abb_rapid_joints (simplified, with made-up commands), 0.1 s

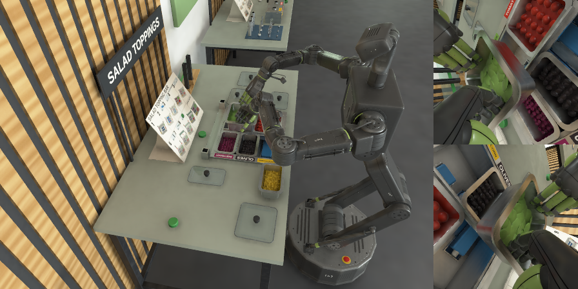R joints 73 52 -70 103 72 -63 -47, 556 -211 1001, 52 -28 -81, 13 96 -25, 80, tips 15 -1 124, 20 95 125, 3 94 125, -12 95 122, -28 96 107. L joints 83 23 -82 96 61 -67 -20, 551 10 1004, 49 31 -81, -16 95 26, 80, tips 15 1 125, 21 -94 125, 4 -94 125, -13 -95 121, -27 -93 108. Torso joints 448. Base. Camera 353 1199 2019, 20 -70 -68, -97 -22 -5
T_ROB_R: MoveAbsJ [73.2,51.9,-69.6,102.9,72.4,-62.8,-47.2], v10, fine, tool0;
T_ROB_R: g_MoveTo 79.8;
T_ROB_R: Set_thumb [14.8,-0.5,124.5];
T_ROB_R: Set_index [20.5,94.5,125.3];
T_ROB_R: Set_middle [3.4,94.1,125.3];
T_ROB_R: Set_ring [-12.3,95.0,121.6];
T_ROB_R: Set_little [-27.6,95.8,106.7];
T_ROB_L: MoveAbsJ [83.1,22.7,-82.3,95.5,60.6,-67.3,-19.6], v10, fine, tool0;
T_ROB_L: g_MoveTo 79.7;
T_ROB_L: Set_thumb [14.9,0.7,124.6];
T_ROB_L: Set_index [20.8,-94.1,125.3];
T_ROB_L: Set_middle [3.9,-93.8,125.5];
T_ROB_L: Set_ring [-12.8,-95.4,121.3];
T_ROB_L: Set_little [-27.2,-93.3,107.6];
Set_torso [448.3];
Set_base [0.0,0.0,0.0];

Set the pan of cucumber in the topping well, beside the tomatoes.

T_ROB_R: MoveAbsJ [72.9,52.4,-69.3,102.2,72.9,-62.8,-48.3], v40, fine, tool0;
T_ROB_R: g_MoveTo 60.4;
T_ROB_R: Set_thumb [14.7,-0.5,124.4];
T_ROB_R: Set_index [20.6,74.3,126.2];
T_ROB_R: Set_middle [3.7,81.9,124.4];
T_ROB_R: Set_ring [-12.3,95.2,121.6];
T_ROB_R: Set_little [-27.7,96.2,106.6];
T_ROB_L: MoveAbsJ [82.9,22.2,-82.2,94.8,60.2,-67.5,-19.6], v50, fine, tool0;
T_ROB_L: g_MoveTo 60.2;
T_ROB_L: Set_thumb [15.0,0.9,124.6];
T_ROB_L: Set_index [20.2,-74.8,125.4];
T_ROB_L: Set_middle [3.7,-80.9,124.6];
T_ROB_L: Set_ring [-12.8,-95.3,121.3];
T_ROB_L: Set_little [-28.0,-95.6,106.3];
Set_base [0.0,0.1,0.0];
